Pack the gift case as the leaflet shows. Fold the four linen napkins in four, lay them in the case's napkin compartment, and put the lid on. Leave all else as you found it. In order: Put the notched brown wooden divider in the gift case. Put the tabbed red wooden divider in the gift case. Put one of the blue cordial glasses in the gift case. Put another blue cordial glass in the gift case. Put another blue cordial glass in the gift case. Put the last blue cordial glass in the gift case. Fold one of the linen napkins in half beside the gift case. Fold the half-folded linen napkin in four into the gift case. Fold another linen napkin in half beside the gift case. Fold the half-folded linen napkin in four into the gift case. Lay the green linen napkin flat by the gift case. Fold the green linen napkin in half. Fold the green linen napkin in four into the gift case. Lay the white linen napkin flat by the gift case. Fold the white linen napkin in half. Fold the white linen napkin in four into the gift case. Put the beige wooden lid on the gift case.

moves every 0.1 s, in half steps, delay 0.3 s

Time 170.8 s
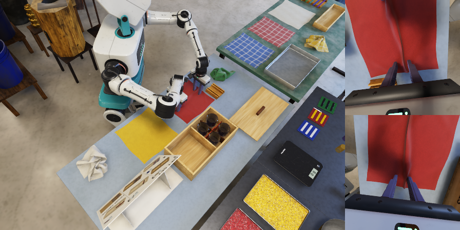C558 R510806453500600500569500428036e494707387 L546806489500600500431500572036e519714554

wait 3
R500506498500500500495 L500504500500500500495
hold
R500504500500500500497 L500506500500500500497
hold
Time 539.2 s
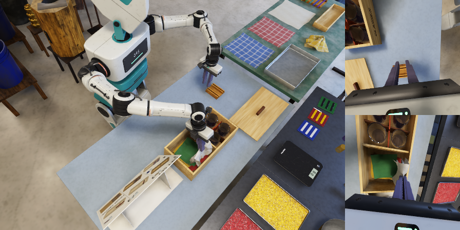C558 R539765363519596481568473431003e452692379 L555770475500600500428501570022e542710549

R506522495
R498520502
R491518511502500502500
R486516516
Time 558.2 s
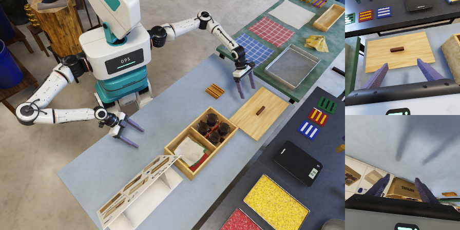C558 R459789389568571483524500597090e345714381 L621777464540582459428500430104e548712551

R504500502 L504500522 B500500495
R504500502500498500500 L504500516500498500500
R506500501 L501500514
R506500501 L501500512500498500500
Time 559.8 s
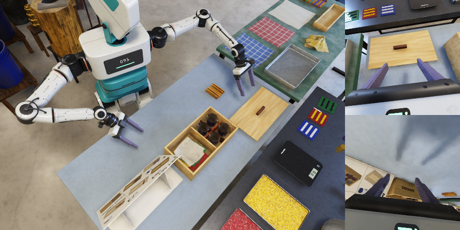C558 R459789389569571483524500597090e345714381 L622777469541582460430500429104e547711553

L518516482
L524518479
L526520477
L526520477
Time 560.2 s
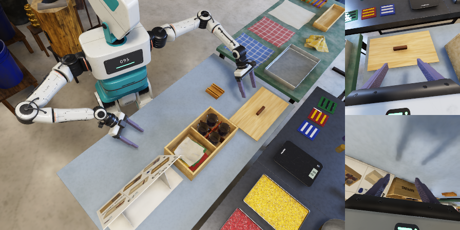C558 R459789389569571483524500597090e345714381 L625779466541582460430499429104e549712549

L526520477
L528520477
L528520477
L528520477
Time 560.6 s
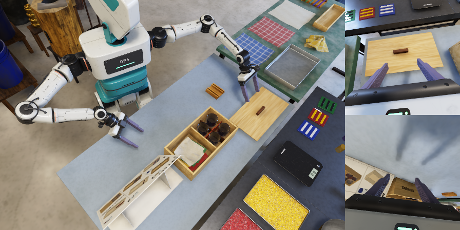C558 R459789389569571483524500597090e345714381 L631784461540582460430499429104e553715542

L526518477
L526520477
L526522479
L524524479
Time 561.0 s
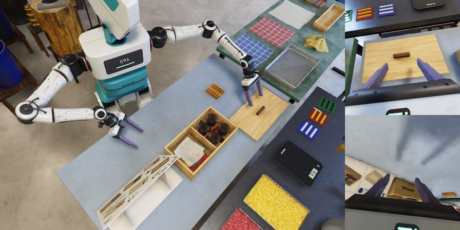C558 R459789389569571483524500597090e345714381 L637788456540582460430499429104e556718534

L522524480
L520526482
L518530484
L517530486
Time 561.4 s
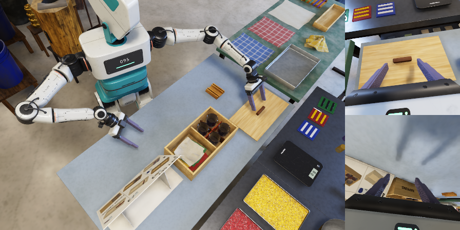C558 R459789389569571483524500597090e345714381 L642793451540582459430499429104e558722525

L513526487
L509518491
L505512493
L504506498
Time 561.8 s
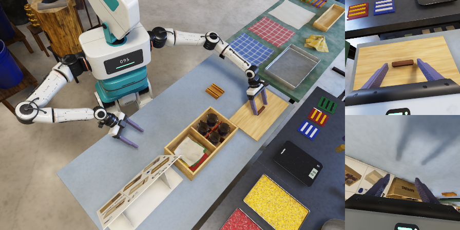C558 R459789389569571483524500597090e345714381 L646799448540582459430499429104e559726517

hold
hold
hold
hold
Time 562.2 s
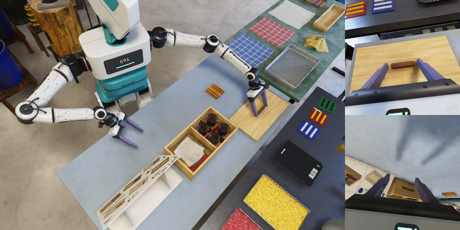C558 R459789389569571483524500597090e345714381 L646801447541582460430499429104e559727515

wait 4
L500500500500500500491
hold
hold
hold
L500500500500502500491
L500500500500502500491
L500500500500500500491
L500500500500498500491
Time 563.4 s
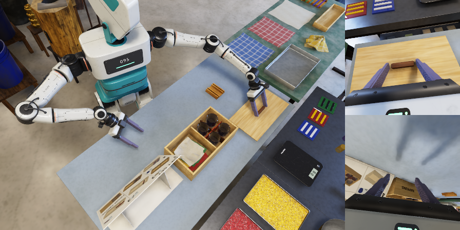C558 R459789389569571483524500597090e345714381 L646801447541582459430500429090e559727515

L500500500500500500491
hold
L500500500500500500491
hold
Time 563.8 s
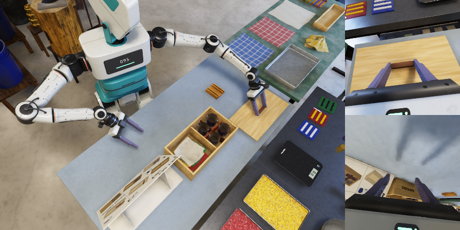C558 R459789389569571483524500597090e345714381 L646801447541582459430500429080e559727515

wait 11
L500496500
L500490500
L500482500
L500474498
L500472500
L498470500
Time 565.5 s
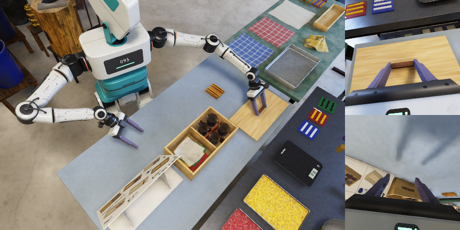C558 R459789389569571483524500597090e345714381 L646801448540582460430500429080e559726516

L498470500
L498472500
L498478500
L498480500
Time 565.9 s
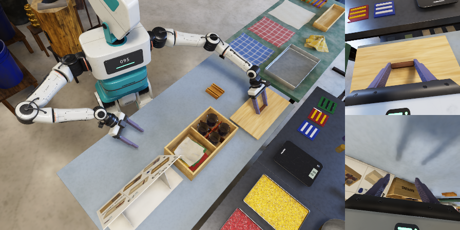C558 R459789389569571483524500597090e345714381 L646795447540582460430500429080e559724518

L498482500
L498486500
hold
L500496500
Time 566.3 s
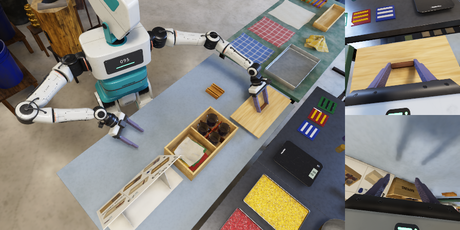C558 R459789389569571483524500597090e345714381 L646791447540582460430500429080e559723519

hold
hold
hold
hold
hold
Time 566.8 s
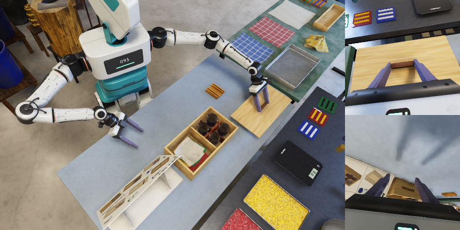C558 R459789389569571483524500597090e345714381 L646790447540582459430500429080e559723519

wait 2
L498486500
L496472500
L494458503
L492452501e500480516
L492446501e501476514
L490442501
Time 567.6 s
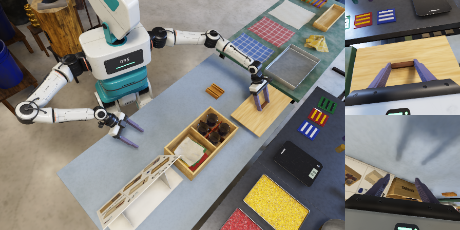C558 R459789389569571483524500597090e345714381 L645785448540582460430500429080e559721521

L488442501
L486444497
L481454492
L475464489
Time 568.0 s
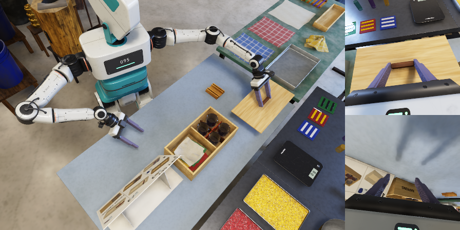C558 R459789389569571483524500597090e345714381 L643774448540582460430500429080e559717524

L466474483
L458482478
L451490473
L451496471
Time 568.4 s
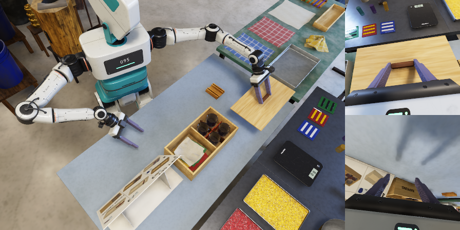C558 R459789389569571483524500597090e345714381 L638766445541582460430500429080e558715526

L449498471
L449498471
L449498471
L449498471
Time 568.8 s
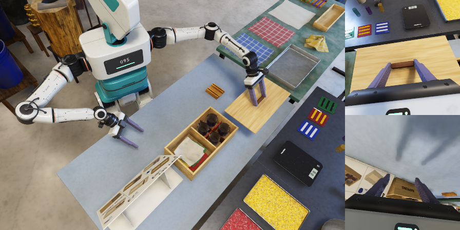C558 R459789389569571483524500597090e345714381 L627766439541582460430500429080e558715528

L447496471
L449496471
L449498471
L449498469
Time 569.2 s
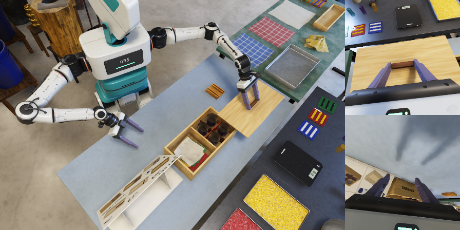C558 R459789389569571483524500597090e345714381 L616766433541582460430500429080e558715528

L449496471
L449496471
L449496471e505494485
L449496471e504492481
